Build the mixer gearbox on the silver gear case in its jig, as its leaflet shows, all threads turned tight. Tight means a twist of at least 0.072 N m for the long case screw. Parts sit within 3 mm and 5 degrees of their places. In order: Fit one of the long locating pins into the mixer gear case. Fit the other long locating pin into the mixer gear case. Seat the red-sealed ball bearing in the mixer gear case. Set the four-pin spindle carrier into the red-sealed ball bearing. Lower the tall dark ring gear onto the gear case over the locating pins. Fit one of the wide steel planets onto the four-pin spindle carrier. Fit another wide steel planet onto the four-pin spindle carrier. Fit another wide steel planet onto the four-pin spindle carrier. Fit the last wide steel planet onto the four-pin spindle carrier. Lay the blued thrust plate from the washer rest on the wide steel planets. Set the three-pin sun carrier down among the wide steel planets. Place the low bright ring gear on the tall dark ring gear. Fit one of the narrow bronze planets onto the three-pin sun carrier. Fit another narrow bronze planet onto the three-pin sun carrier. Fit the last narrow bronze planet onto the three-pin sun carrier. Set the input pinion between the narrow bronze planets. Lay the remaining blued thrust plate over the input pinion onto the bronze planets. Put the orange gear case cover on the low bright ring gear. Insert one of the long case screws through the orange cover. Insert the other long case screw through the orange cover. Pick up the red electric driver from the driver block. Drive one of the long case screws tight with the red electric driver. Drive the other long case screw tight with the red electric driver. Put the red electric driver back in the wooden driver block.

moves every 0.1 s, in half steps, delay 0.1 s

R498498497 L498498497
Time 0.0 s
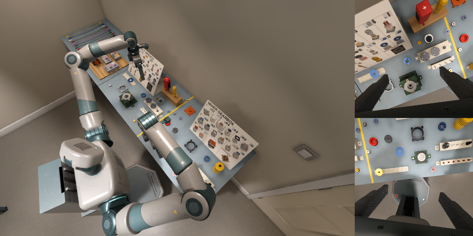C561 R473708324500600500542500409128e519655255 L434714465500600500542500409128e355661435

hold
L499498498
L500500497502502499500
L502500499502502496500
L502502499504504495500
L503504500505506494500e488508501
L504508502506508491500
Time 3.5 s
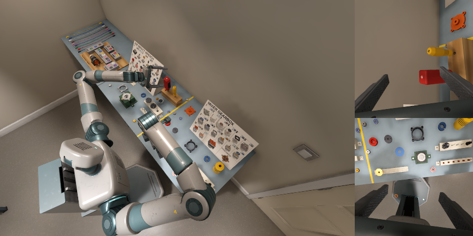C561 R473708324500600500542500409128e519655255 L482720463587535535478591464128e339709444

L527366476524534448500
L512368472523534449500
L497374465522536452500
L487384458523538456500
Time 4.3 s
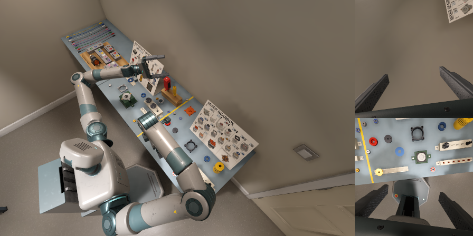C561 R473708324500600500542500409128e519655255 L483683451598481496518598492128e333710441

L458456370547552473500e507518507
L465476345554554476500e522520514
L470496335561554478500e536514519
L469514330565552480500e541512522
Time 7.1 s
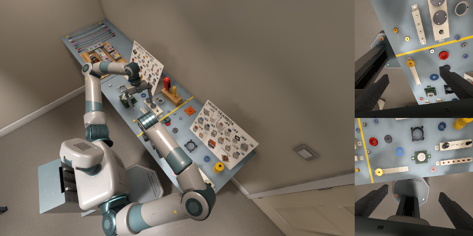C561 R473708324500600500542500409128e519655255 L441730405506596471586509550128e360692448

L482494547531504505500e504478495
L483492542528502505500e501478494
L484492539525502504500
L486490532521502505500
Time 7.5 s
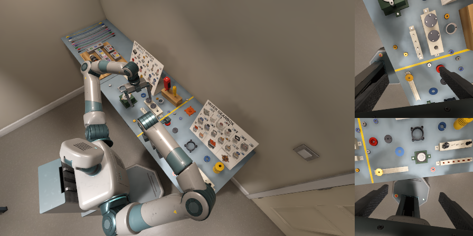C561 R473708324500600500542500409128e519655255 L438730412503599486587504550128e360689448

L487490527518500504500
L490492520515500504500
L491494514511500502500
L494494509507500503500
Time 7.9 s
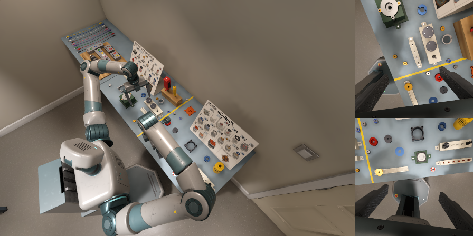C561 R473708324500600500542500409128e519655255 L436729417501600497587501550128e360687447

hold
L498496501503500500500
hold
hold
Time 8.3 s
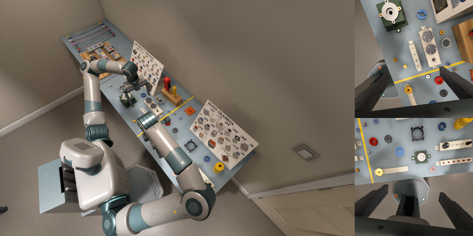C561 R473708324500600500542500409128e519655255 L436728419500600499587500550128e360687447

hold
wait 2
L498496494
hold
hold
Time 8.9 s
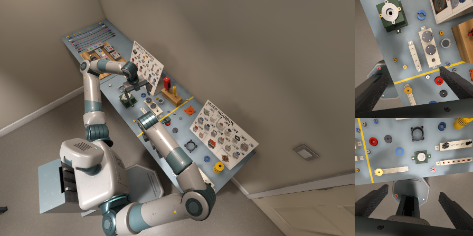C561 R473708324500600500542500409128e519655255 L435728419500600500587500550128e360687447

hold
R502498496 L498498497500500500460
R513490491 L496502501500500500460
R533486484 L493510507500500500460
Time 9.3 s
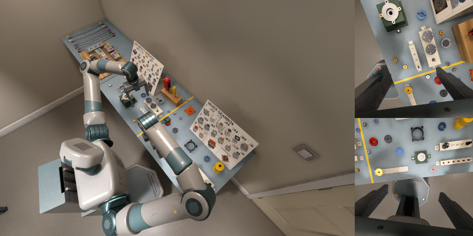C561 R473707324500600500542500409128e519655254 L435728419500600500587500550088e360687447

R559498472 L489536515500500500460e482526503
R585520464 L485564521500500500460
R603540455 L483590524500500500473
R614552453 L483606527
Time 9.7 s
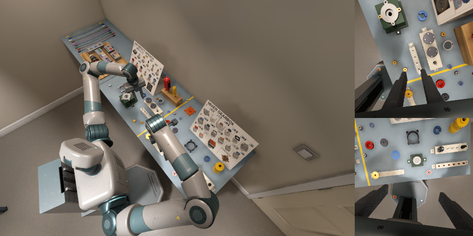C561 R483708320500600500542500409128e522658249 L434735421500600500587500550023e358690447

R617560450e541572424 L481616528
R617562450e536572423 L479618530
R614566450e531572423 L480618527
R613568451e521558423 L481612526
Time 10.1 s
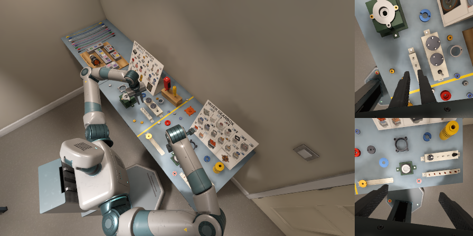C561 R504719312499600500542500409128e531673234 L431756427500600499587500550020e350706448

R613572451e512546425 L486596518
R613574451e509544430 L489576513
R611576452 L492546506
R609578453 L497522502
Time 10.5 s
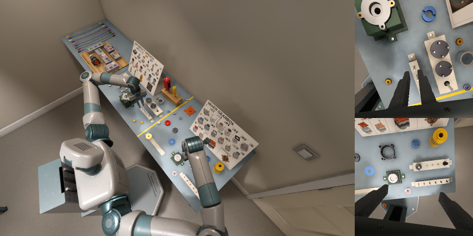C561 R523731305499600500542500409128e533681222 L429770430500600500587500550020e346713447

R608580455
R606582456
R603584455
R602584456
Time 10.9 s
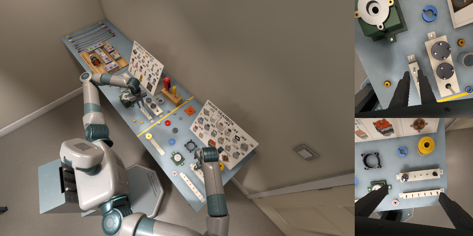C561 R538743299499600500542500409128e534689216 L429771430500600500587500550020e346713447

R586574463
R568558468e502532482
R542536480
hold
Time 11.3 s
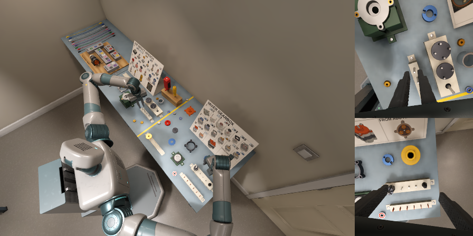C561 R552754294499600500542500409128e535697211 L429771430500600500587500550020e346713447

hold
hold
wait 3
R498496497
hold
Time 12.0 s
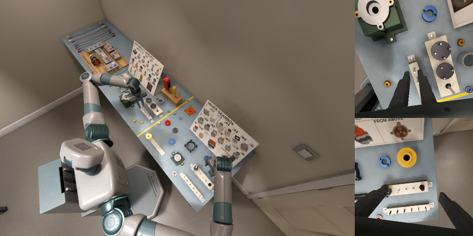C561 R553756293500600500542500409128e535698211 L429771430500600500587500550020e346713447

hold
R498498497
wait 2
L499506498
L500514500
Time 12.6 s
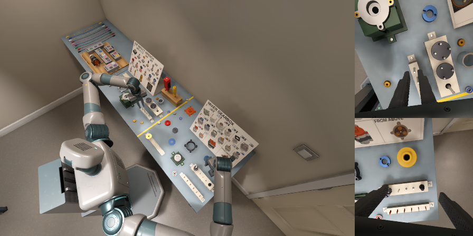C561 R553755293500600500542500409128e535698210 L429771430500600500587500550020e346713447

L500528500
L500536500
L500536500
L499528498
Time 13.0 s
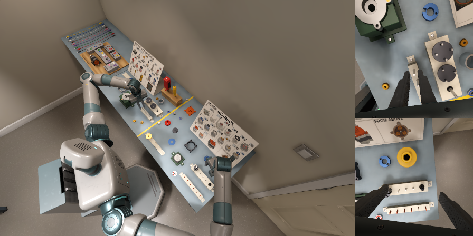C561 R553755293500600500542500409128e535698210 L429777430500600500587500550020e346714447

L499516498
hold
hold
hold
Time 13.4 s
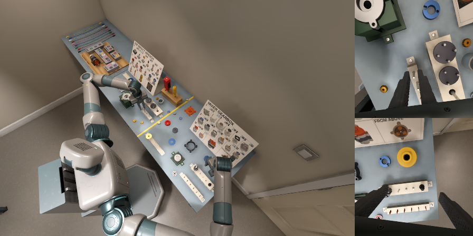C561 R553755293500600500542500409128e535698210 L429779430500600500587500550020e346714447

L499498498500500500480
hold
hold
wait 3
L498476497
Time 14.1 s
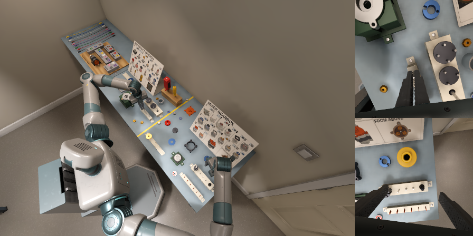C561 R553756293500600500542500409128e535698210 L429779431500600500587500550005e345714447

L498452497
L496424501
L487412507
L469414522
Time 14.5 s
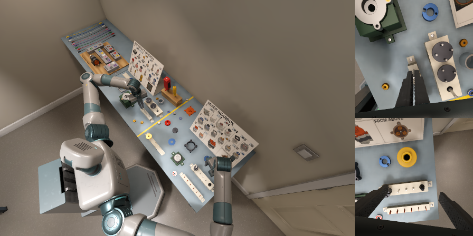C561 R553756293500600500542500409128e535698210 L429772431500600500587500550005e345713447

L446426541
L423442560
L408458574
L408472574
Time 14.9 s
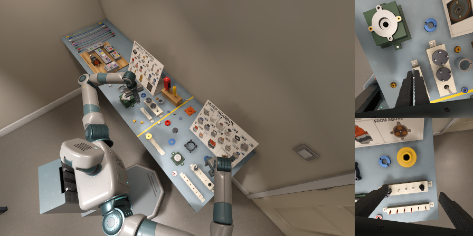C561 R553756293500600500542500409128e535698210 L422761436501600499587500550005e340718445

L413480567e447538471
L420484563e447514471
L416486565e446494470
L413486570e438488466
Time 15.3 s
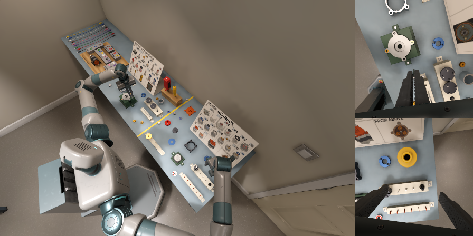C561 R553755293500600500542500409128e535698210 L407757449501600499587500550005e329726438

L407492572e436482462
L406500575e434476459
L418516564e443476462
L439528546e455474468
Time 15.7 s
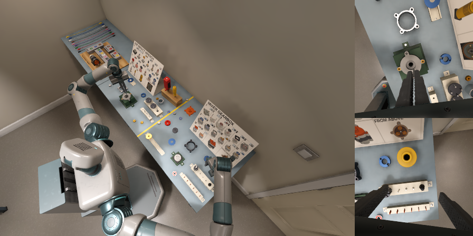C561 R553756293500600500542500409128e535698210 L394756459500600499587500550005e321724434

L464528526e469480478
L482520513
hold
L497500500
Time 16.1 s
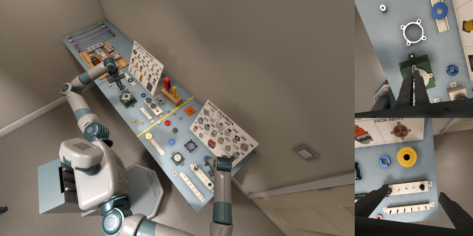C561 R553755293500600500542500409128e535698210 L386761465500600499587500550005e315721429

hold
hold
L500498497
L500502497e501488502
L502506499e497482500
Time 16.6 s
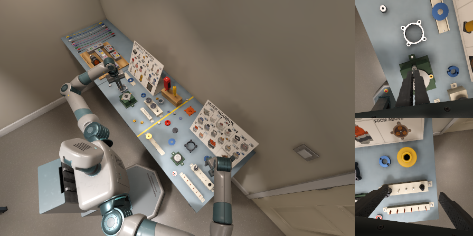C561 R553756293500600500542500409128e535698210 L386761466500600500587500550005e314721429

L500510497e496480498
L500512497e495488496
L500516497e496484498
L499516498e495486496
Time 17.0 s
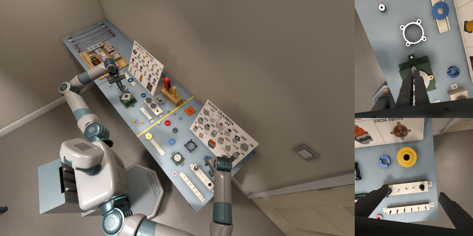C561 R553755293500600500542500409128e535698210 L386763466500600500587500550005e313718428

L499514498e493484497
hold
hold
hold
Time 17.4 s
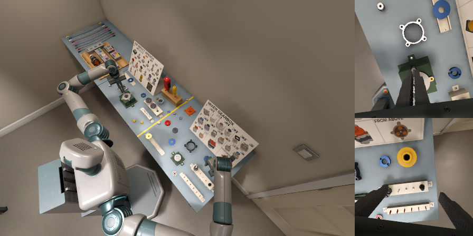C561 R553756293500600500542500409128e535698210 L386765466500600500587500550005e312716427

hold
L500498497500500500510
hold
hold
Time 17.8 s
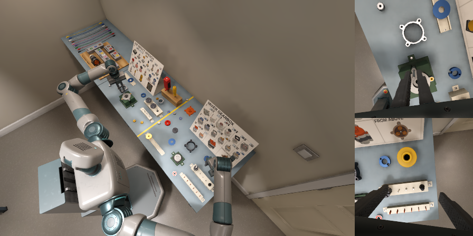C561 R553755293500600500542500409128e535698210 L386765466500600500587500550015e312716427

hold
L498494497502500499505
Re500500500 L498474497e502488503
L501450494e508476504
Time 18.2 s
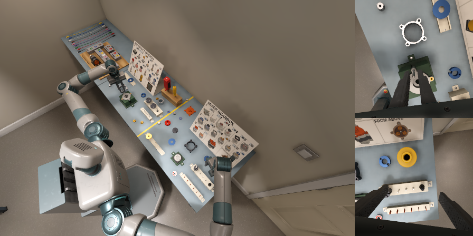C561 R553756293500600500542500409128e535698210 L386765466500600500587500550020e312715427

L513436483e514462509
L531436471e521458515
L556456448e531462522
L577478430
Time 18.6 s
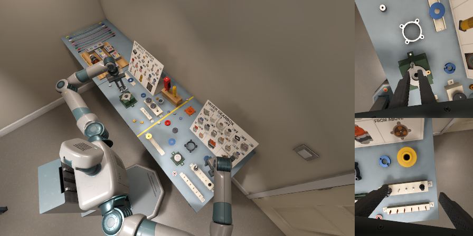C561 R553755293500600500542500409128e535698210 L390755462500600500587499550020e315709429

L593500413
L600512406
L602520405
L602524405
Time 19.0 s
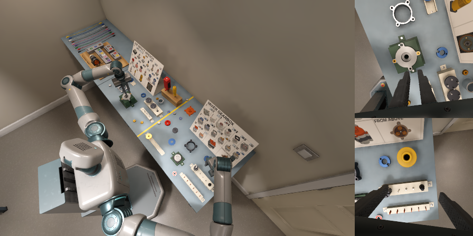C561 R553756293500600500542500409128e535698210 L406756449500600501587500550020e324709436

L602532405
L600536406
L598542407
L593546413
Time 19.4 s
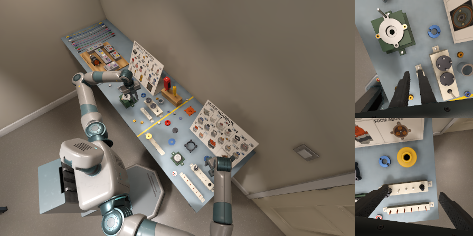C561 R553756293500600500542500409128e535698210 L423762434500600501587500550020e340712445

L576550428
L555548446
L532534465
hold
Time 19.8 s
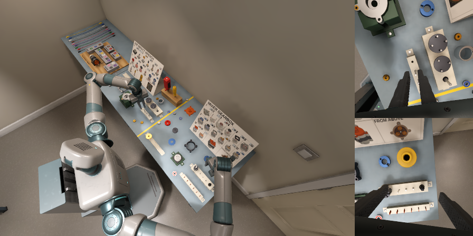C561 R553756293500600500542500409128e535698210 L433770425500600500587500550020e353716449

hold
hold
hold
hold
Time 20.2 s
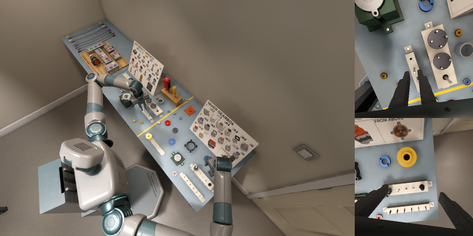C561 R553755293500600500542500409128e535698210 L434771424500600500587500550020e354716450

hold
L500498500
hold
hold
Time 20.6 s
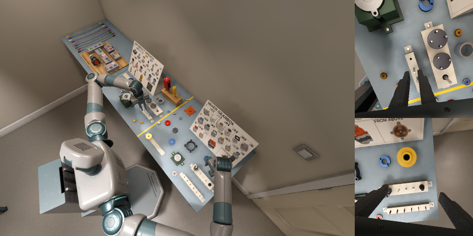C561 R553755293500600500542500409128e535698210 L434771424500600500587500550020e354716450

hold
L499506498
L500516500
L500528500
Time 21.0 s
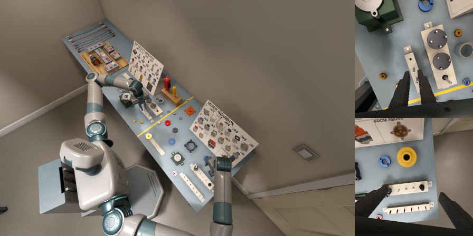C561 R553756293500600500542500409128e535698210 L434772424500600500587500550020e354717449

L500536500
L499536498
L499530498
L499518498500500500500
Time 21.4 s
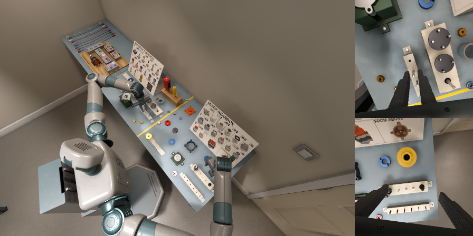C561 R553756293500600500542500409128e535698210 L434778425500600500587500550020e353717449

hold
hold
hold
L499498498500500500480
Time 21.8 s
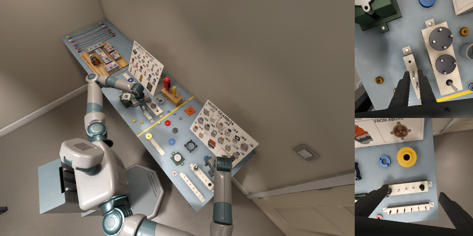C561 R553756293500600500542500409128e535698210 L434779425500600500587500550020e353718449

hold
hold
hold
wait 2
L499474498
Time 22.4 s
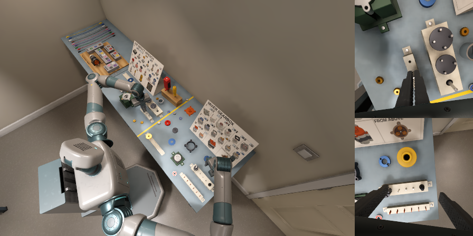C561 R553756293500600500542500409128e535698210 L434779425500600500587500550005e353718449

L499452498
L496426501
L489414505
L470414519
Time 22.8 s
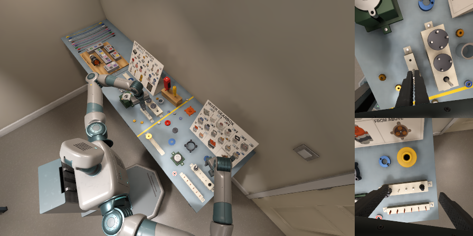C561 R553756293500600500542500409128e535698210 L434772425500600500587500550005e353717449

L447424536
L421442554
L403456567
L393468577e386478451
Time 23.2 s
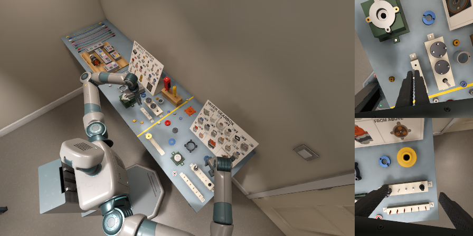C561 R553756293500600500542500409128e535698210 L423760433500600500587500550005e341712445

L390474579e393484447
L394486576
L404498569
L424516552
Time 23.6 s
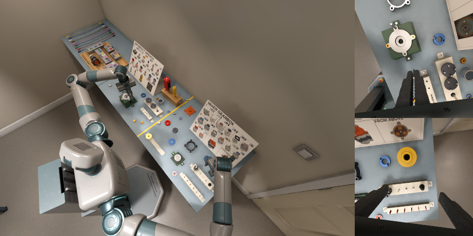C561 R553755293500600500542500409128e535698210 L407757445501600499587500550005e324709436

L445528537
L470526519
hold
hold
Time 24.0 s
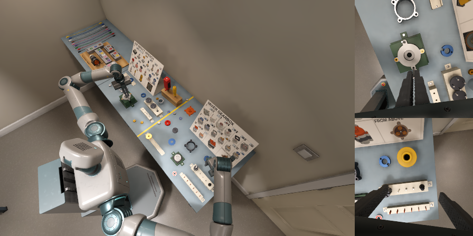C561 R553755293500600500542500409128e535698210 L400761450500600500587500550005e318708432

hold
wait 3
L498502497
L498508497
L498514497
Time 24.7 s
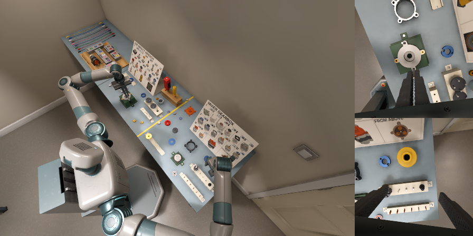C561 R553756293500600500542500409128e535698210 L400761450500600500587500550005e318708431

L500520497
L500518497
L500516497
hold
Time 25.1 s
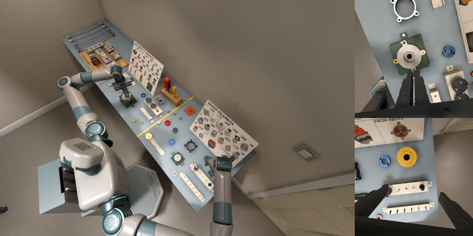C561 R553755293500600500542500409128e535698210 L400765450500600500587500550005e317708431

hold
hold
hold
L499498498500500500510
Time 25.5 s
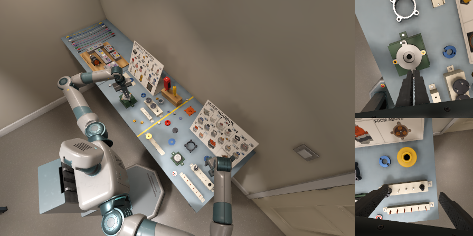C561 R553755293500600500542500409128e535698210 L400766450500600500587500550005e317708431

hold
hold
hold
L498484497500500500531
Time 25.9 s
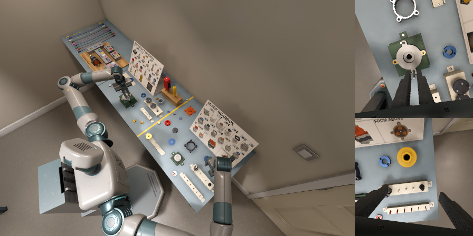C561 R553756293500600500542500409128e535698210 L400766450500600500587500550015e317708431

L499460496
L509440491
L526432481
L552444463
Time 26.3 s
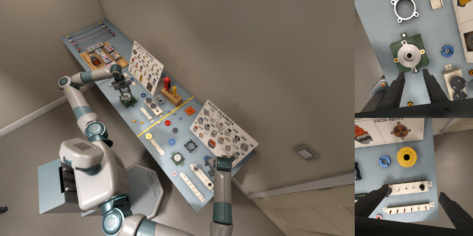C561 R553755293500600500542500409128e535698210 L400760450500600500587500550046e318708432

L580466443
L599488426
L611500415
L614506408
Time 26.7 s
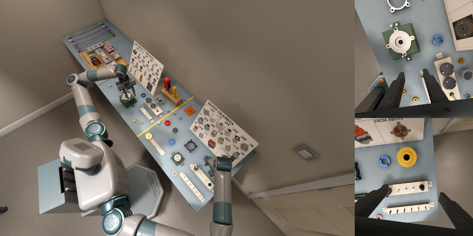C561 R553756293500600500542500409128e535698210 L413755441500600500587500550046e329709439

L613508404
L611508401
L607510399e659526543
L605512395e665522531
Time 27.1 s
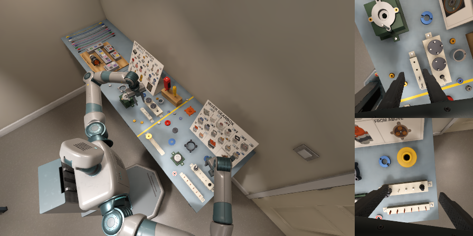C561 R553756293500600500542500409128e535698210 L434756424499600500587500550046e358715451

L602512392e666518521
L598514390e672520509
L596514387e668506500
L591516383e665496490
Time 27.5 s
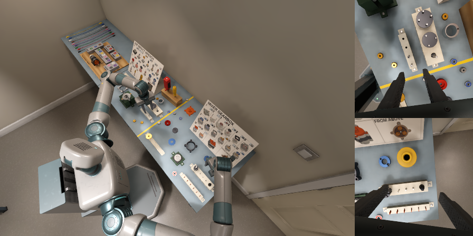C561 R553756293500600500542500409128e535698210 L450759407499600500587501550046e385718453

L588514380e659480482
Re501500504 L583514379e657472471
L579514377e656476459
L575516375
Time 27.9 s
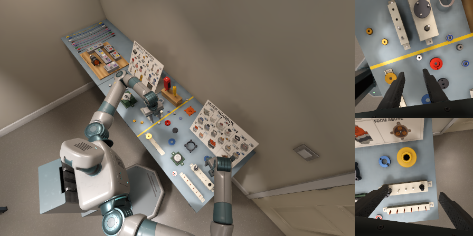C561 R553756293500600500542500409128e535697210 L465762388499600500587500550046e410714450

L573516371
L566516369
L562516367
L558516365
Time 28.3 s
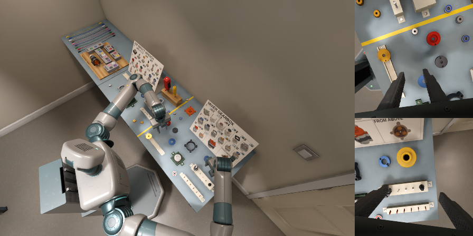C561 R553756293500600500542500409128e535698210 L476765368499600500587501550046e435714439

L554518363
L550518361
L547516360
L542516359
